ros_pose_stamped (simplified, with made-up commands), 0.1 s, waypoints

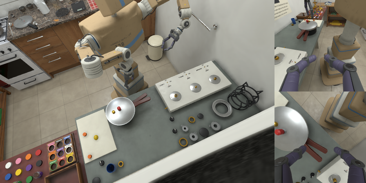R 293 -164 1063, -3 -3 -100, -37 93 -2, 69, tips 0 -43 146, 0 42 147. L 265 253 1088, -10 -84 -53, -99 12 0, 18, tips 0 18 146, 0 -17 147. Base. Camera 789 -449 1970, -39 26 -88, 68 73 -8
right_pose: {position: {x: 0.2930, y: -0.1635, z: 1.0627}, orientation: {x: 0.190, y: -0.982, z: 0.012, w: 0.016}}
right_gripper: {position: 0.0688}
right_thumb: {thumb_x: 0.0000, thumb_y: -0.0431, thumb_z: 0.1458}
right_index: {index_x: 0.0000, index_y: 0.0424, index_z: 0.1466}
left_pose: {position: {x: 0.2648, y: 0.2527, z: 1.0876}, orientation: {x: 0.580, y: -0.654, z: 0.323, w: 0.363}}
left_gripper: {position: 0.0184}
left_thumb: {thumb_x: 0.0000, thumb_y: 0.0179, thumb_z: 0.1460}
left_index: {index_x: 0.0000, index_y: -0.0171, index_z: 0.1469}
base: {forward: 0.0000, left: 0.0000, turn_left: 0.000}

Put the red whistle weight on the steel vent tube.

right_pose: {position: {x: 0.2916, y: -0.1580, z: 1.0651}, orientation: {x: 0.190, y: -0.982, z: 0.008, w: 0.017}}
right_gripper: {position: 0.0689}
right_thumb: {thumb_x: 0.0000, thumb_y: -0.0433, thumb_z: 0.1458}
right_index: {index_x: 0.0000, index_y: 0.0427, index_z: 0.1466}
left_pose: {position: {x: 0.2650, y: 0.2518, z: 1.0876}, orientation: {x: 0.580, y: -0.654, z: 0.323, w: 0.363}}
left_gripper: {position: 0.0181}
left_thumb: {thumb_x: 0.0000, thumb_y: 0.0182, thumb_z: 0.1459}
left_index: {index_x: 0.0000, index_y: -0.0168, index_z: 0.1468}
